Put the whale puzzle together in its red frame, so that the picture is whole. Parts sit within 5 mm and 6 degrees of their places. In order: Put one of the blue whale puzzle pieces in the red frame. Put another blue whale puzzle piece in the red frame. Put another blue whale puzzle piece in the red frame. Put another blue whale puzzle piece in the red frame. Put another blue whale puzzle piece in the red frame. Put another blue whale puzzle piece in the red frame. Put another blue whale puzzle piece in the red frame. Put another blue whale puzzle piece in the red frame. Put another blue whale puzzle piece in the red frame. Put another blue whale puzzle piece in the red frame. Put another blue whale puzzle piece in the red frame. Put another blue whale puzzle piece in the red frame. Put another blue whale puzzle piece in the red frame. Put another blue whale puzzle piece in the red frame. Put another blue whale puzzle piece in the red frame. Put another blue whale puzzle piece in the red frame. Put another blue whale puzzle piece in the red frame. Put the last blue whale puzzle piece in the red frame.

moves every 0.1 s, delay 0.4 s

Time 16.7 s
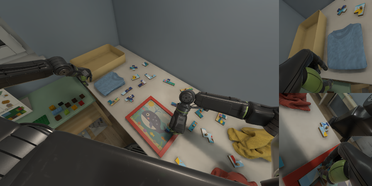C554 R547645282496600500472498404001t515534625i516557626m506544571r490540563l478540556e609572267 L411618355488599496476493403014t515474624i515433625m506456574r490460566l478461560e369543275

L543499488500520495500e506532506
L540496490502519496500e507524508
L537494491502517496500e508522509
L533494492502515497500e509518511
L528493493502513497500
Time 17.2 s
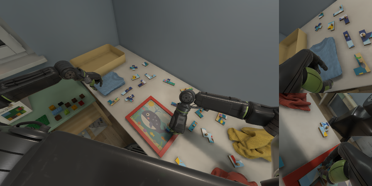C554 R547645283496600500472498404001t515534625i516557626m506544571r490540563l479540556e609572267 L429620347494600494447492416014t515474624i515433625m506456574r490460566l478461560e368562273

L523494494502511498500
L516495496502508499500
L509496497501504499500
L504498498
hold
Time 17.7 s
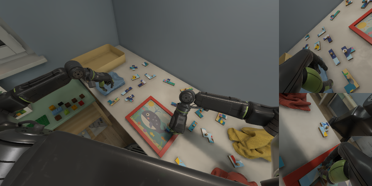C554 R547645282496600500472498404001t515534625i516557626m506544571r490540563l478540556e609572267 L447618343499600499425498434014t515474624i515433625m506456574r490460566l478461560e372573278

hold
hold
L500506497500508500500
L499514495500517500500
L499521493500525500500
L499527492501531500500
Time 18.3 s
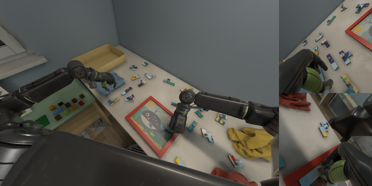C554 R547645282496600500472498404001t515534625i516557626m506544571r490540563l478540556e609572267 L450617342500600500421500439014t515474624i515433625m506456574r490460566l478461560e374575279

L499531492501534500500
L499531492500532500500
L500529494500523500500
L500526496501513500500
L500516497
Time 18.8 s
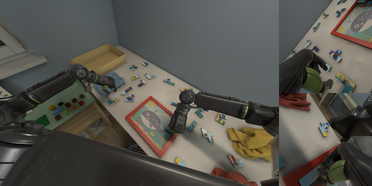C554 R547645282496600500472498404001t515534625i516557626m506544571r490540563l478540556e609572267 L449626340500600500405500469014t515474624i515433625m506456574r490460566l478461560e375579280

hold
hold
hold
Rt500502499i500498499 L501503499500500501500t500495500i500505500
R500499499t500499500i500499500 L501507499
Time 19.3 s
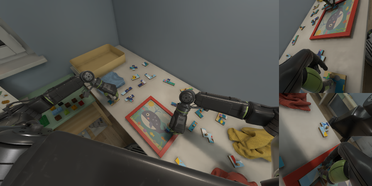C554 R547645282496600500472498404001t515534625i516557626m506544571r490540563l478540556e609572267 L449641338501600500400501504014t515474624i515433625m506456574r490460566l478461560e381588282

Rt500498500i500502500 L501509499i500505500
Rt500496500i499504500 L500509499t500496500i501505500
Rt500491500i499511499m500500501r500500501l500500501 L500505499t500496500i501505500
R501497499t500492500m500500502r500500502l500500502 Lt500496500i501505500
R501489500t500496500i499507500 Lt500496500i500505500
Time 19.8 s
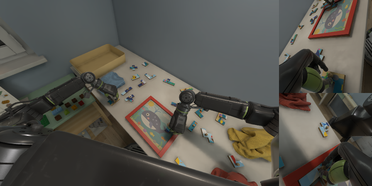C554 R547645282496600500472498404002t515533625i516558626m506544571r490540563l478540556e609572267 L449643338500600500400500504008t515470624i515437625m506456574r490460566l478461560e381588282

R502480502500502500500i500502500m500500502r500500502 L501496499t500499500i500501500
R505481509500511500500r500500502l501500501 L500486500t500498499i500503499m500500498r500500499l501500499
R509487517500521500500 L501474499m500500497r500500498l501500498
R513493523500528500500m500500501e512493486 L506470497500503500500t500495499i500505499r500500497
R516496527501531500500e511494486 L515473493499507500500m500500498l500499498
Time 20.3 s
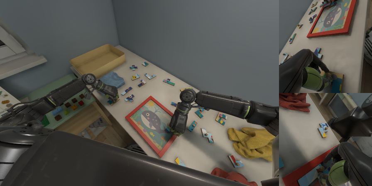C554 R547642283496600500472498404015t515525625i515568625m506544572r490540564l478540558e609571267 L449645338500600500400500504002t515466625i516442626m506456574r490460566l478461560e382589282

R516498528501533500500l500499501e510496486 L532481485500515500500r500499498
R515499528500533501500 L546490477500523500500i501504499m500500499
R515499528500533501500 L553496470500528500500
R516499527500533500500 L554498467500529500500
R515499527500532500500 L552498464500529500500
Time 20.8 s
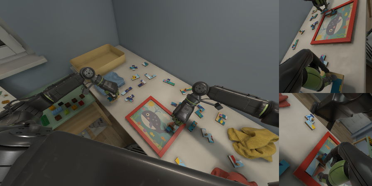C554 R553637294497600502433499426015t515526625i515568625m506544574r490540566l479540559e614567262 L453633336500600500401500511001t515466625i516443626m506456571r490460563l479461557e381587284

R515499527500532500500e505497492 L550498462500530500500
R514498528500532500500e505495492 L547498460500530500500
R514498528501533500500e504496493 L544498457500530499500
R514498528500533500500 L542498454500529499500
R514499527500533500500 L540499452500529500500
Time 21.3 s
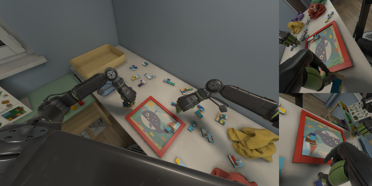C554 R561637309498600502402499479015t515526625i515568625m506544574r490540566l479539560e618567255 L481632318500600500420500559001t515466625i516443626m506456571r490459562l479460557e399597296

R514499528500532500500 L537499450500530500500
R513498528500532500500 L534499448499530500500e554501509
R513497528500533500500 L531499446499529499500e552492511
R513498528500533500500 L528502448500527499500e550488510
R513498528500533500500 L519507459500520499500e539495501
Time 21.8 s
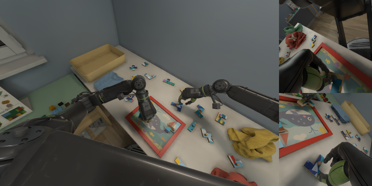C554 R569638325500600502408500539015t515526625i515568625m506544574r490540566l479539560e619565252 L503632294499600501463499593001t515466625i516443626m506456571r490459562l479460557e426603305

R512498527500533501500 L511510473499512500500
R512498528500533501500 L504507487499506500500
R513499528500533500500
R513499528499533500500 L499500500500500499500
R513499528499533501500e485504522
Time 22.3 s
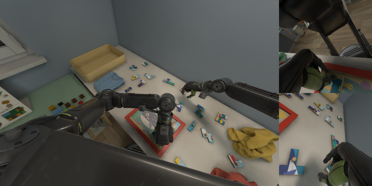C554 R576637340501600501447500585015t515526625i515568625m506544574r490540566l479539560e618561255 L517634270500600500509500600001t515466625i516443626m506456571r490459562l479460557e452601309

R513501526500532501500e484505521 L499499499
R512505524500529500500
R507512515500520500500
R502515507500511500500
R501511501
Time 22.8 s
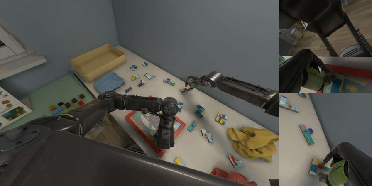C554 R584637356500600499504501600015t515526625i515568625m506544574r490540566l479539560e613561264 L518636268500600500513500599001t515466625i516443626m506456571r490459562l479460557e455602307

R499503500 Lt501496499
hold
hold
R499499499
hold
